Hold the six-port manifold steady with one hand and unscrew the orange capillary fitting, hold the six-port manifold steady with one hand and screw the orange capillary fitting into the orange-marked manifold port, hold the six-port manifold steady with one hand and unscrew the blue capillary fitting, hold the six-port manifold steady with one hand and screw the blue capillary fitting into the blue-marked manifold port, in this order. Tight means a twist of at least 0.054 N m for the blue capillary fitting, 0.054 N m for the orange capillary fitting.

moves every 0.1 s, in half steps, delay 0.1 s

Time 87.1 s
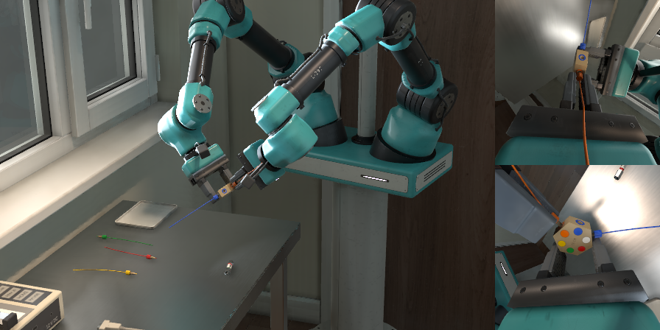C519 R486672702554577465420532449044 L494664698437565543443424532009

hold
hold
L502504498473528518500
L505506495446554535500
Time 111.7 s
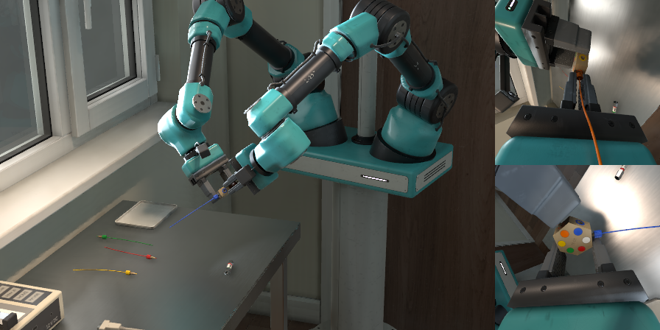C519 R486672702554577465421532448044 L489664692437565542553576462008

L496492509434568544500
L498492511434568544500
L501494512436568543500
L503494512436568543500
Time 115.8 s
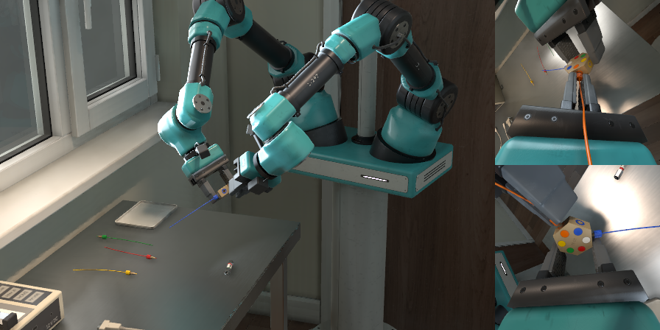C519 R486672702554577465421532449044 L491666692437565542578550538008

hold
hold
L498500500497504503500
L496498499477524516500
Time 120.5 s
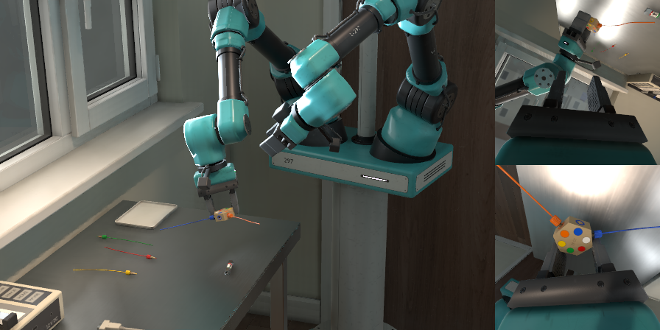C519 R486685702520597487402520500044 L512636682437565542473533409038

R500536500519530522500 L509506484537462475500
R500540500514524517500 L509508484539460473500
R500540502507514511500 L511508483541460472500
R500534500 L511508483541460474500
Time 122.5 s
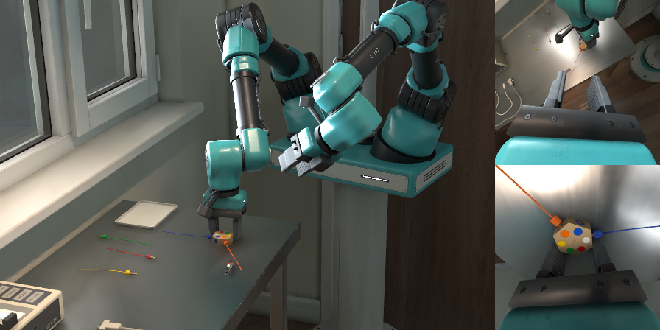C519 R485699702500600500403500525049 L522644665437564543576538553038

hold
hold
hold
R500494500
R500486500500502500500
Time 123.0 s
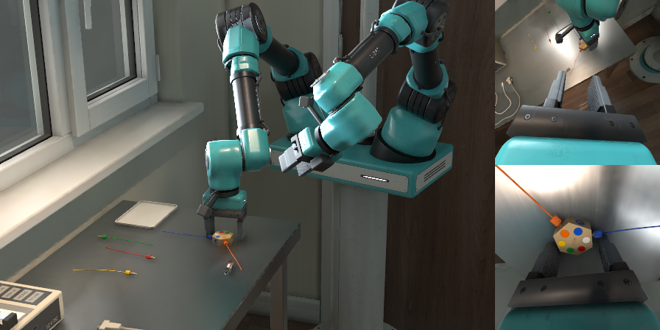C519 R485699702500600500403500525066 L523644665437565543575538553038

R502476500500508500500
R503472497500518500500
R505478493500538500500
R508488492500556500500
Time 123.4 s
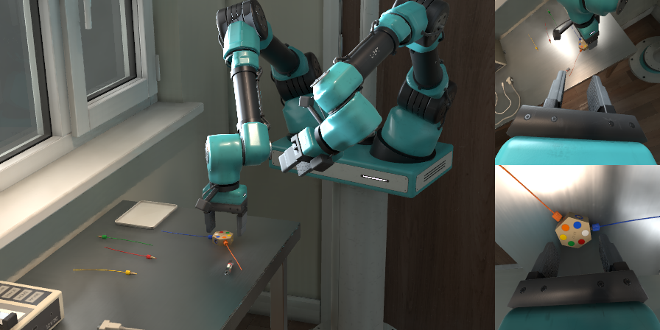C519 R486694701500600500405500532066 L523644665437565543575538553038

R510494491500562500500
R510496490500562500500
R508498490500564500500
R508498492500566500500
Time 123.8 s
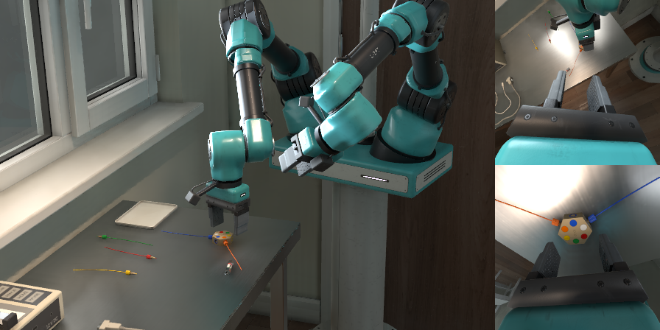C519 R488692699500600500428500569066 L523644665437565543575538553038

R508498492500562500500
R508500492500554500500
R505500495500534500500
R503500497500518500500
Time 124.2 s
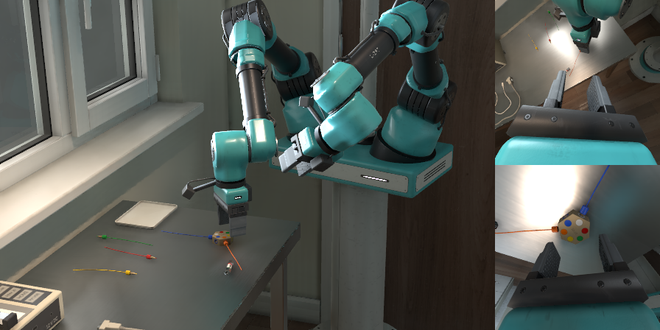C519 R489692698500600500466500594066 L523644665437565543575538553038

hold
hold
R500500500
hold
hold
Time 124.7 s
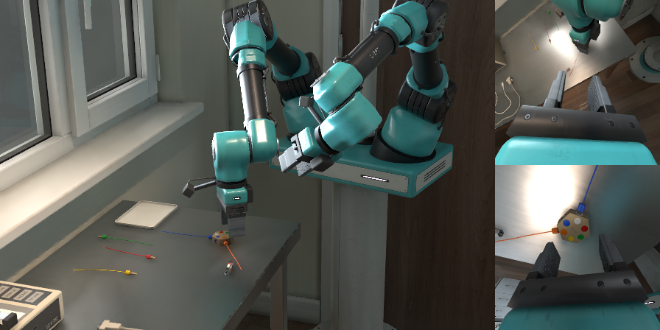C519 R490692697500600500474500596066 L523644665437565543575538553038

R500512500
R500522500
R498528498
R498528498
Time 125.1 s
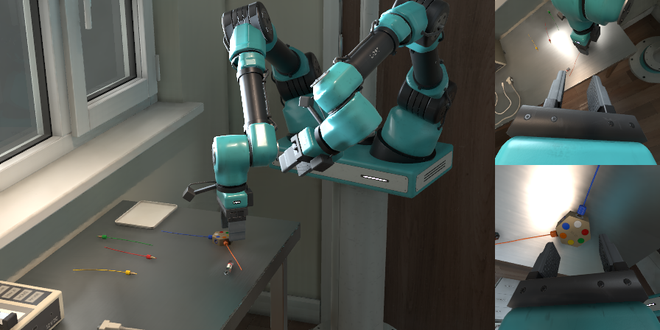C519 R490695697500600500474500596066 L523644665437565543575538553038

R500520500
R500512502
hold
hold
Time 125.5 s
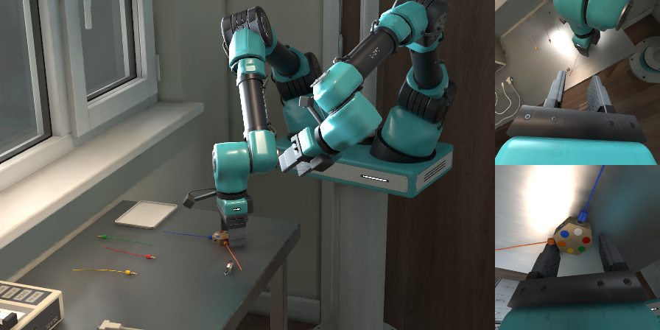C519 R490699697500600500474500596066 L523644665437565543575538553038

R500500500500500500460
R500500500500500500460
R500500500500500500460
R500500500500500500460
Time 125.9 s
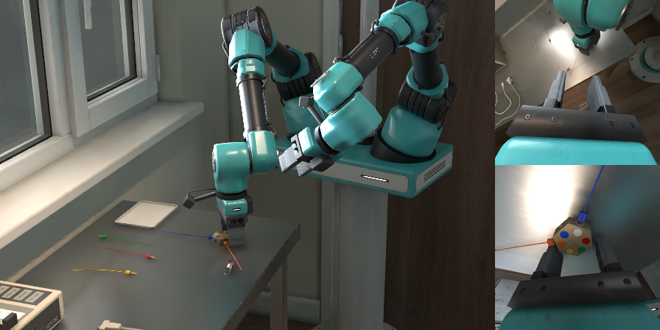C519 R490699697500600500474500596051 L523644665437565543575538553038

R500500500500500500460
R500500500500500500490
R500500500500500500490
R500500500500500500490
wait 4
R500492500
R500484500500498500500
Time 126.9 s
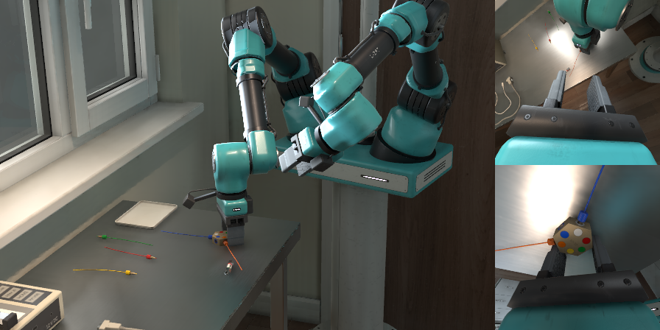C519 R490699697500600500474500596044 L523644665437565543575538553038

R500472498500494500500
R500464498500488498500
R498466498497476495500
R496476499492462492500
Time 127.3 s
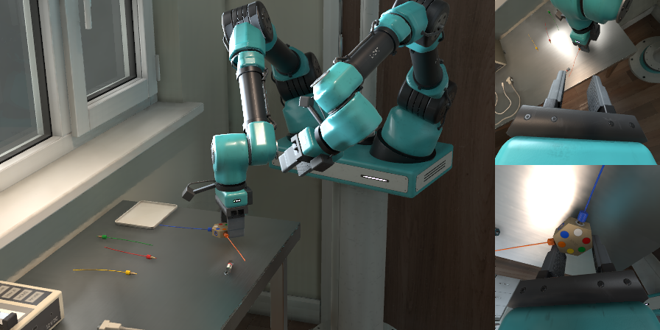C519 R490693697501600499467501594044 L523644665437565543575538553038

R496484499490452492500
R496486499490446492500
R496488499488446492500
R494488499488450492500
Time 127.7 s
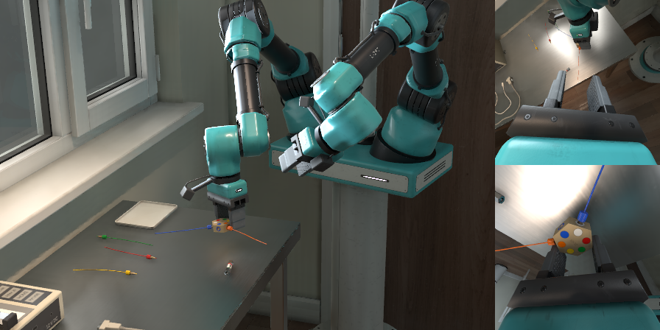C519 R489689697509599494435510576044 L523644665437565543575538553038

R496486499486450493500
R496486499484450493500
R496486499485448495500
R496488499485450495500
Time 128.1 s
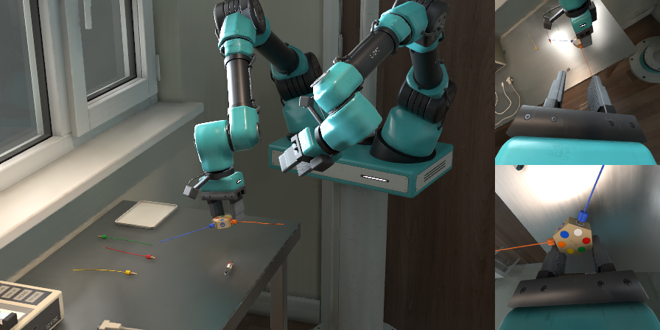C519 R488686697517598488413520545044 L523644665437565543575538553038

R496488499483450496500
R496488501481450498500
R496488501479452499500
R496488499479452499500
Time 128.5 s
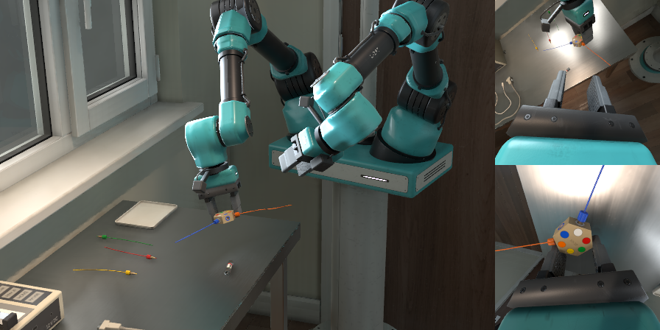C519 R487684697524596483403525506044 L523644665437565543575538553038

R494486499479452499500
R496486499478452501500
R496486499476450501500
R496486499474448502500
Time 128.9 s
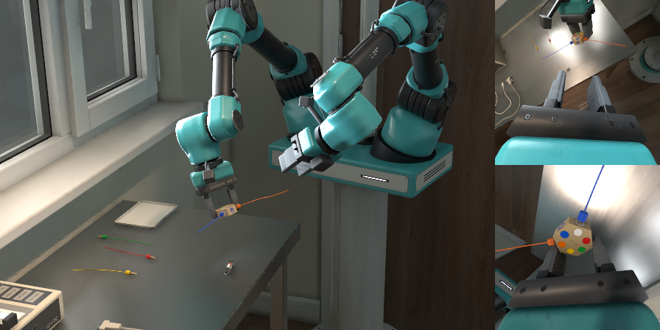C519 R486681697531592478408523468044 L523644665437565543575538553038

R494486499474450502500
R496488499474452502500
R496488499472454502500
R496486499470456503500
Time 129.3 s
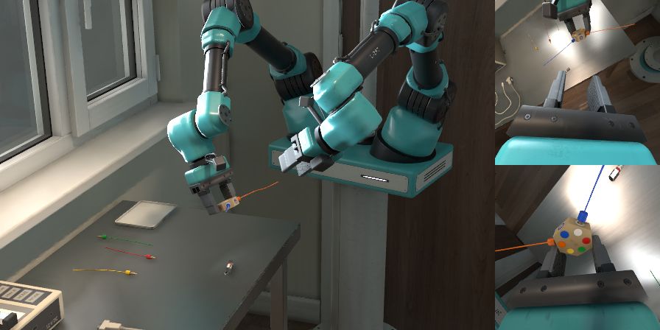C519 R485678696539588473427512433044 L523644665437565543575538553038

R494484499470456505500
R494486499470458505500
R496488501470458505500 L498502500
R496488499469458507500 L491508504
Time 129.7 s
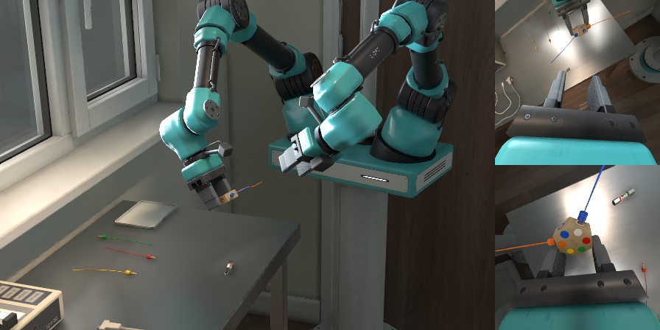C519 R484675696546583468452493412044 L523644665437565543575538553038

R496486499469460507500 L475526516
R496488499472464504500 L458544530
R496492501480476504500 L443558540
R498496500488486503500 L434566546
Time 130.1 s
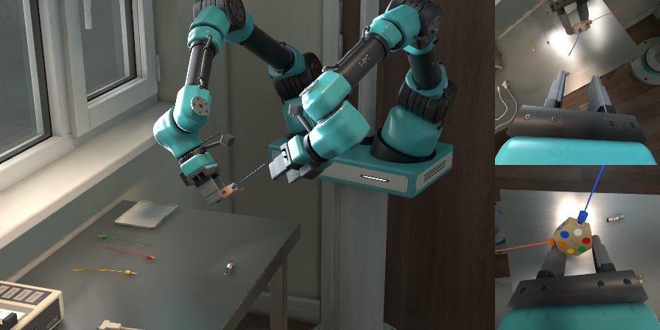C519 R483673696552578464479471407044 L516650670437565543576538553038

L429566551
L432558554
L445532556
L459510552
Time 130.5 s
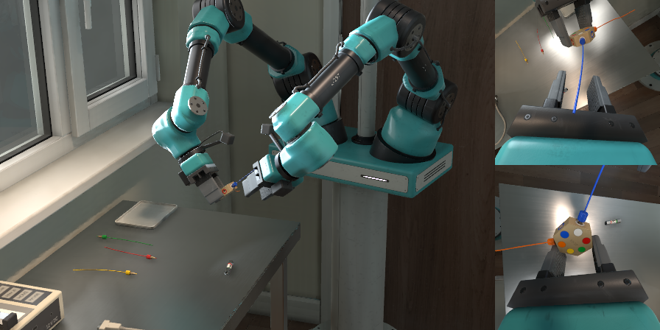C519 R483672696553577464483468407044 L501664681437565543576538553038

L469498544
L476500532
L486502518
L495504507
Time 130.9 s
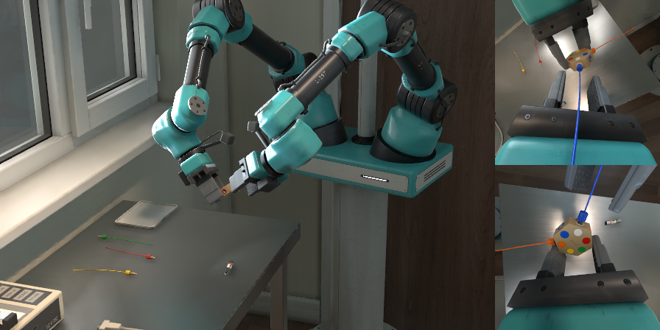C519 R483672696553577464483468407044 L495664690437565543576538553038

L498500502
hold
L500500500
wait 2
L498500500489512507479
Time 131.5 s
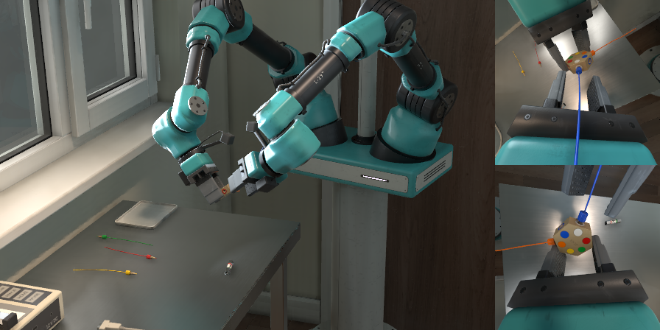C519 R483672696553577464483468407044 L494664690437565543576538553038

L494498501475526516500
L490498502465536524500
L489498505458544530500
L489500505454548531500
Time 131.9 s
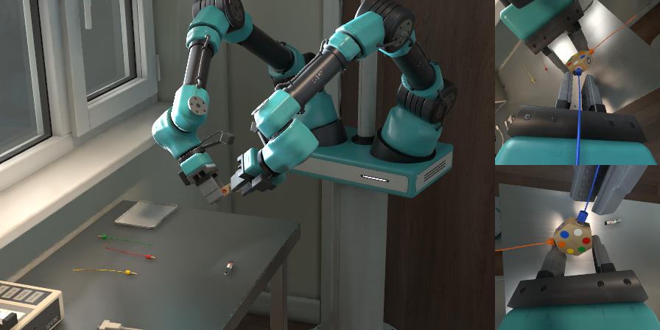C519 R483672696553577464483468407044 L493664690437565543578554533017

L488498503452550531500
L488498503450552534500
L488498503452550533500
L491500504458544530500
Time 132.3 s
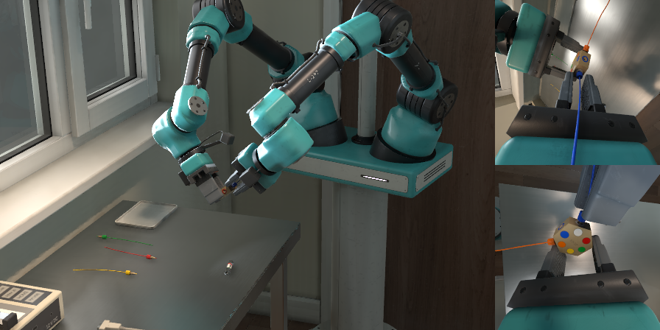C519 R483672696553577464483468407044 L491664691438565543565574482017

L491502504465536524500
L493502504479522515500
L496502501491508506483
L500500500498502500500
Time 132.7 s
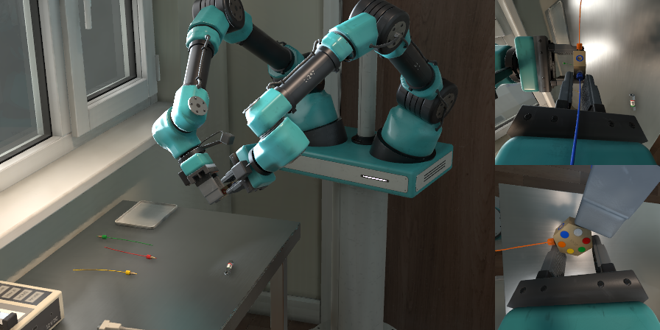C519 R483672696553577464483468407044 L489664692438565544541575448017

hold
hold
hold
hold
L502504498525474482500
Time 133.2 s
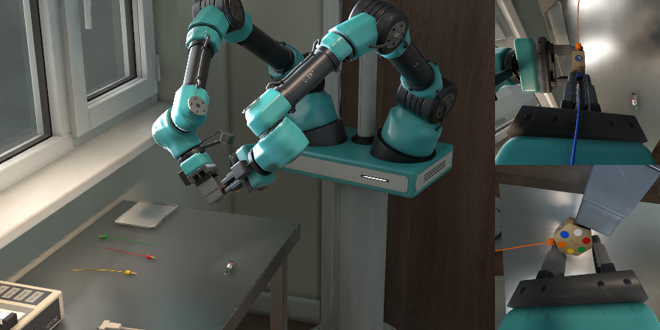C519 R483672696553577464483468407044 L489664692438565543541574447008

L505508497550448466500
L507510496562436457500
L508508500566432454500
L509508502566430454500
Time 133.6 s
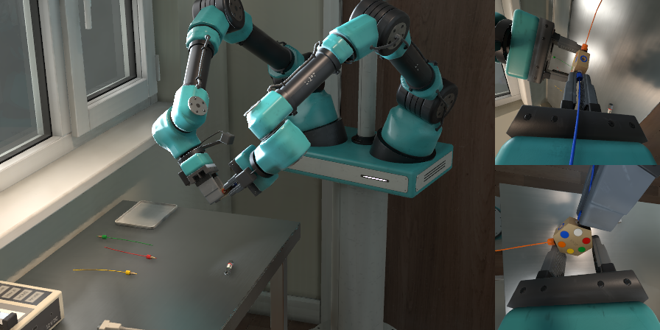C519 R483672696553577464483468407044 L490665691438565544567573487008

L511506504569428452500
L512506506567430452500
L510504508567430452500
L508502508566432454500
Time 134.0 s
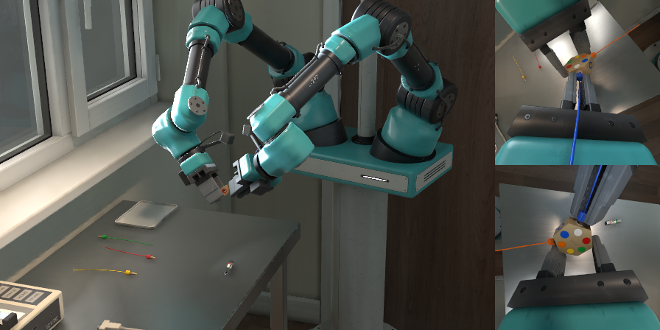C519 R483672696553577464483468407044 L492667692438565543576535556008

L507500511566432454500
L507498511566430454500
L505496511566432454500
L502494510566432454500
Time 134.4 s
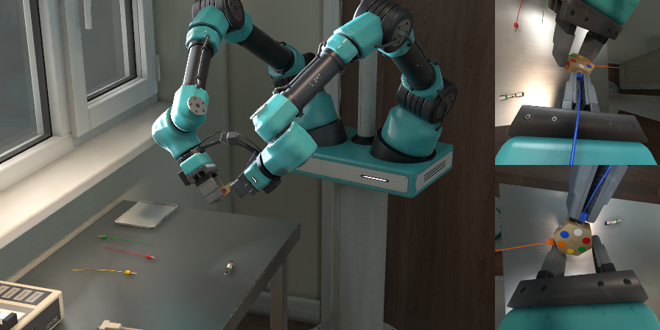C519 R483672696553577464483468407044 L494667694438565543538477589008

L500494510566430454500
L498492511564432455500
L498492509564434457500
L495492505555442463500
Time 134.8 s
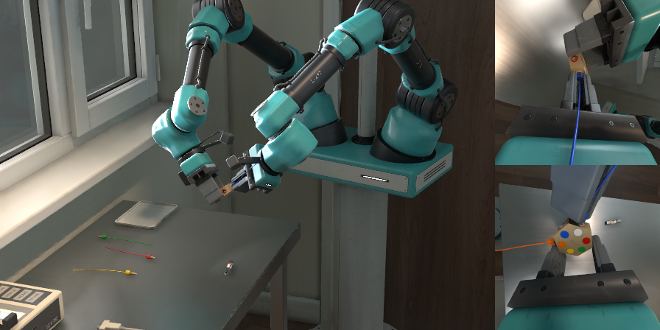C519 R483672696553577464483468407044 L494666697438565543478432570008

L497494503537462475500
L498496500520480487510
L498500500507492494507
L500500500
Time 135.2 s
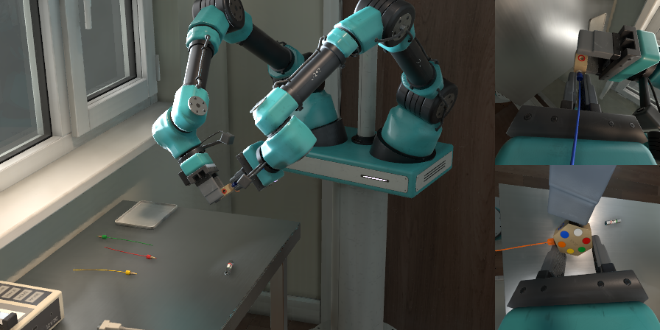C519 R483672696553577464483468407044 L493664697438565544446424537012

hold
hold
hold
L502504498473528518500
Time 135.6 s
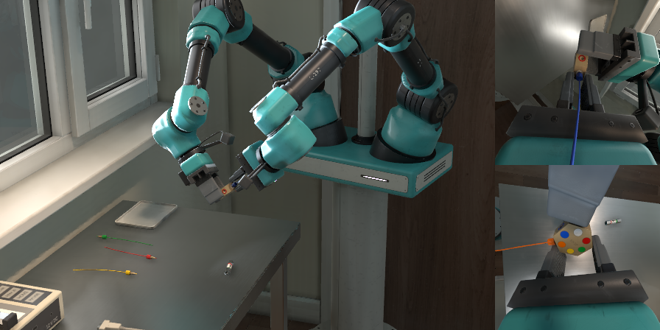C519 R483672696553577464483468407044 L493664697438565543445424536015

L503508495447554537500
L505510493438564545500
L502508491438566545500
L502506489436568543500
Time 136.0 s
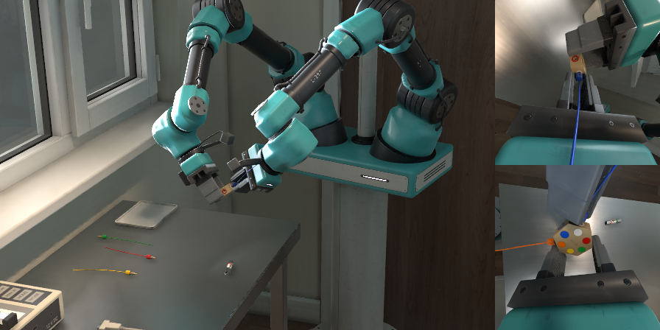C519 R483672696553577464483468407044 L494666696438565543486436576015

L499506488433570546500
L497506488433570548500
L493504489433570546500
L491498490433568546500
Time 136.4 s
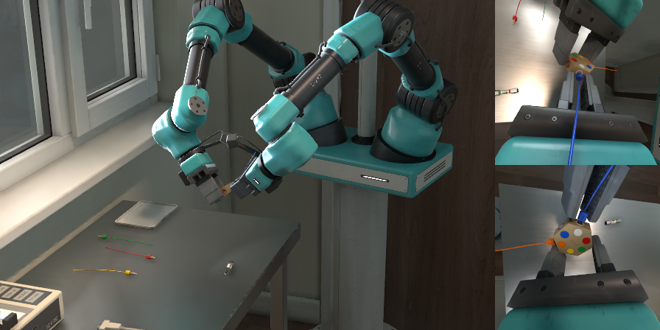C519 R483672696553577464483468407044 L494667694438565544546485588015

L492498492434568546500
L492498492434570546500
L490496494434570546500
L489494496433570546500
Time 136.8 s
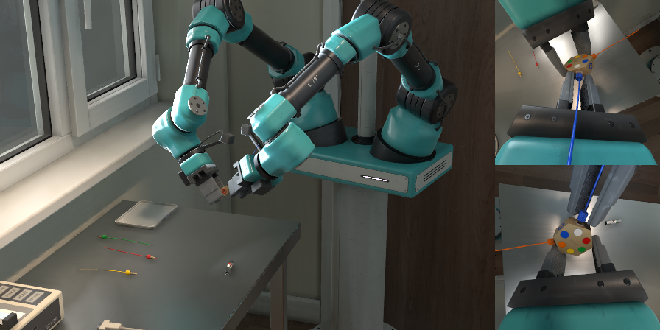C519 R483672696553577464483468407044 L492667692438565544578543546015

L489492498433570548500
L490490500435570548500
L492490502433570548500
L493490504431570546500
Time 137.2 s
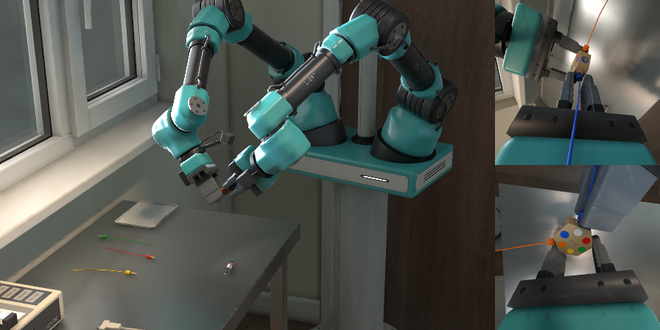C519 R483672696553577464483468407044 L489665692438565544561575476015

L495490505433568546500
L496490509434570546500
L498492511434570546500
L501494512434568546500
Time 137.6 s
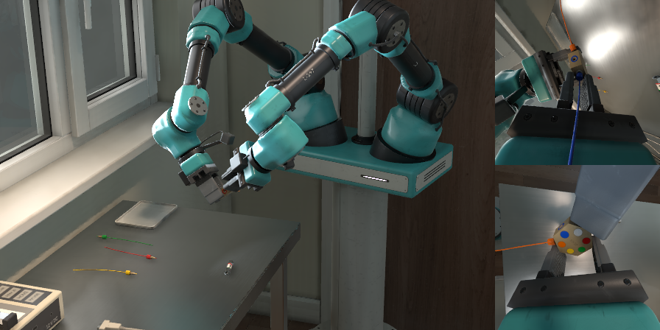C519 R483672696553577464483468407044 L488663693438565544507560420015

L503496512436566545500
L505496511436566545500
L506498509436566543500
L506500509436566545500
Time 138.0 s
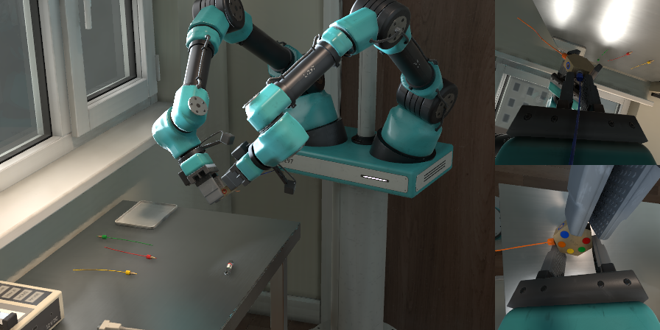C519 R483672696553577464483468407044 L489662696438565543451511414015

L508502508436566545500
L510504508436566543500
L510504506436566543500
L509506504442562542500
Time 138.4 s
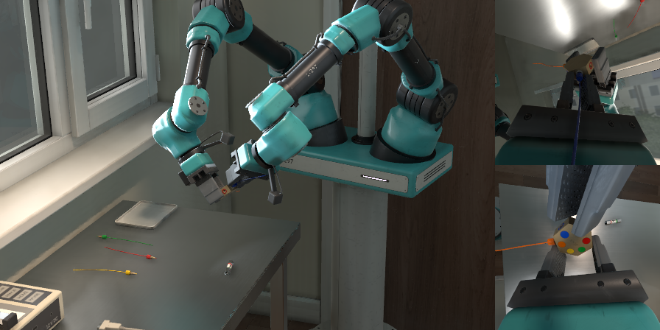C519 R483672696553577464483468407044 L491662697438565543422455456015

L507506503458544530500
L502504502477524515485
L500500500489510507500
hold
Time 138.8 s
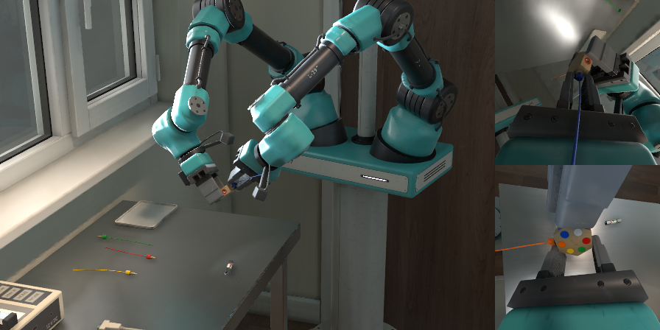C519 R483672696553577464483468407044 L492663698438565543426434493011

hold
hold
hold
L498496498527474482500
L493494497553446463500
